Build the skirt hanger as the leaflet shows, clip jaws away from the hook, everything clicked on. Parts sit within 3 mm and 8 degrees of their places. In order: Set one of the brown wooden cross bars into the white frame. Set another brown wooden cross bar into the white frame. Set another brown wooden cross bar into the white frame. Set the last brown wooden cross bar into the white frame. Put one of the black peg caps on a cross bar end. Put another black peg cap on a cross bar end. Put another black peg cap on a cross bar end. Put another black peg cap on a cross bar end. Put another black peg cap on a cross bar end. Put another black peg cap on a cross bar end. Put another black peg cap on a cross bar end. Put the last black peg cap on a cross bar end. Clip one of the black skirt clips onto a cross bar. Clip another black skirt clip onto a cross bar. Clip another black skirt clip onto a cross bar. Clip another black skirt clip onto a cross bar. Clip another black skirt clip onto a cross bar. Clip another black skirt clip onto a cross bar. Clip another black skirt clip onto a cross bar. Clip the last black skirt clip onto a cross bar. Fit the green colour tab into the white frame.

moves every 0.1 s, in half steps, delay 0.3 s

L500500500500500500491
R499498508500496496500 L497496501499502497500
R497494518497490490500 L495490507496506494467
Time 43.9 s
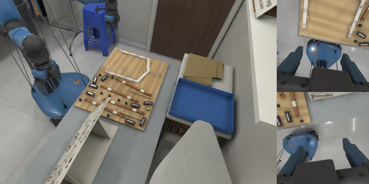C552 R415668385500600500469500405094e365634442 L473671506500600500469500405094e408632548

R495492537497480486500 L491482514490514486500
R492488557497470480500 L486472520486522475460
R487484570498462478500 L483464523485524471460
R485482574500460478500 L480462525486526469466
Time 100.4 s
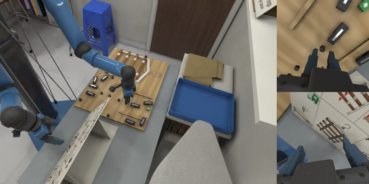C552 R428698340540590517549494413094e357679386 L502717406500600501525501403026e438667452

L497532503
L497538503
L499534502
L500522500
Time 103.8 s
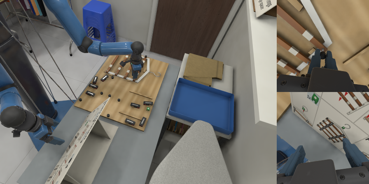C552 R427698340540590517550494413094e357679386 L513716453500600500526500403015e436671471

L498512499501500498500
L500514500
L500514500
L500516500
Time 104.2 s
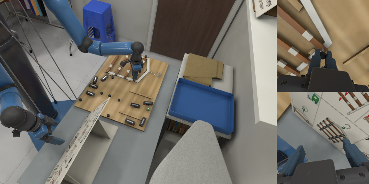C552 R428698340540590517550494413094e357679386 L513717453500600500526500403015e436671471

L500518500
L500516500
L500514500
L500514500
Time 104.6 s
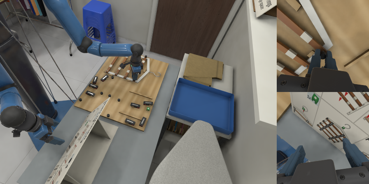C552 R428698340540590517549494413094e357679386 L513720453500600500526500403015e435672471

L500518500
hold
hold
hold
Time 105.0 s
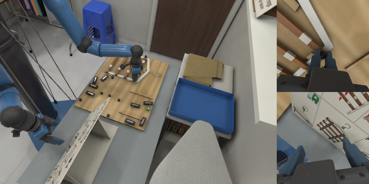C552 R427698340540590517550494413094e357679386 L513722453501600500526500403015e435672471

L498510499
L498502499499500502511
hold
hold
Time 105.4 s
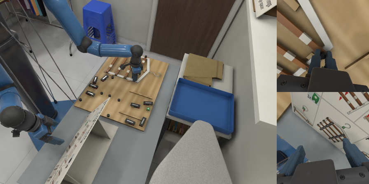C552 R427698341540590517549494413094e357679386 L513722453501600500526500403015e435672471

hold
hold
hold
hold
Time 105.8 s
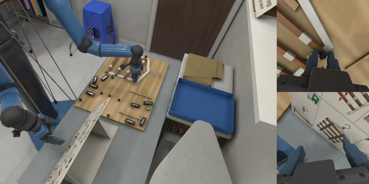C552 R428698340540590517549494413094e357679386 L513722453500600500526500403026e435672471

hold
L500484500
L497470497500502500500
L489468479500504500500
L478474457502506501500
L463486428502510501500
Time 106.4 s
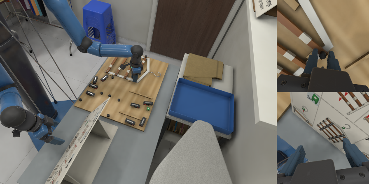C552 R428698340540590517549494413094e357679386 L513721453500600500526500403026e435672471

L450498406500512500500
L443504395500514500500
L444504393500514500500
L445506401500514500500
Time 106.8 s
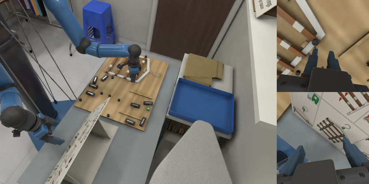C552 R428698341540590517549494413094e357679386 L508715444500600500521500402026e433672468

L451506413499512502500
L466504438499508502500
L481500461498506499500
L492500482
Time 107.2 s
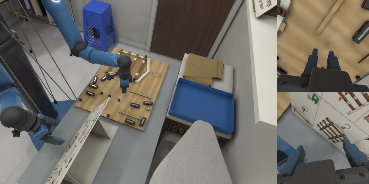C552 R427698340540590517549494413094e357679386 L496716421501600501510501401026e428673461

L498500495
hold
hold
L500516500499500502500
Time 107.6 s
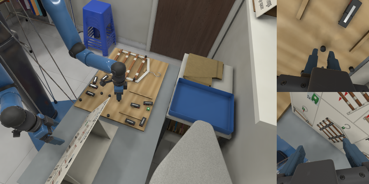C552 R428698340540590517550494413094e357679386 L491717411501600501506501400026e427673458

L500532500
L500540500
L500536500
L497522501
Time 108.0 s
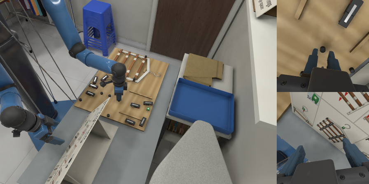C552 R427698340540590517549494413094e357679386 L491721411500600500506500400026e427673458

hold
hold
L500498500500500500474
hold
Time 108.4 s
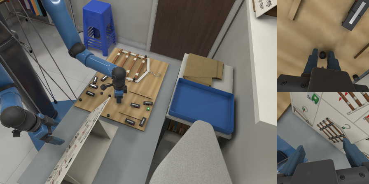C552 R428698340540590517549494413094e357679386 L490726411500600500506500400026e427673458

hold
L500500500
hold
hold
hold
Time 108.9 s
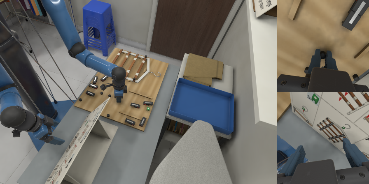C552 R428698340540590517549494413094e357679386 L490726411500600500506500400015e427673458

hold
L500486500
L501470503
L503458514
L507454533
L517468564
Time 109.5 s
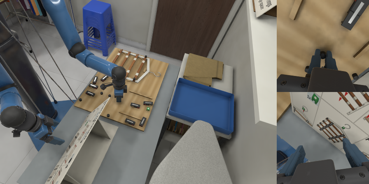C552 R428698340540590517549494413094e357679386 L490724411500600500506500400015e427673458

L523488592
L528498609
L529500616500500500500
L531500616
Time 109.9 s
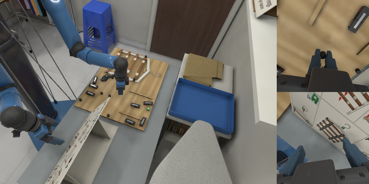C552 R427698340540590517550494413094e357679386 L493716421500600500506500400015e427674461

L531500616
L531500616
L531500616
L531498616
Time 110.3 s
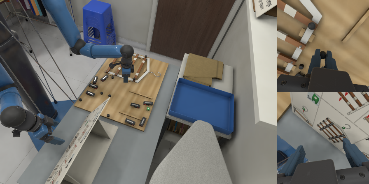C552 R428698341540590517550494413094e357679386 L500716446499600499506499400015e426675470

L530498618
L530500618
L531500616
L531500616
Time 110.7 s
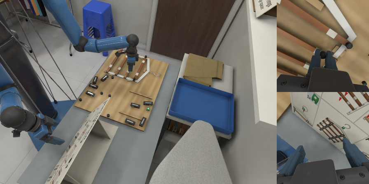C552 R427698340540590517549494413094e357679386 L506716472499600499506499400015e428675477

L532500614
L529500609
L526498597
L519498569
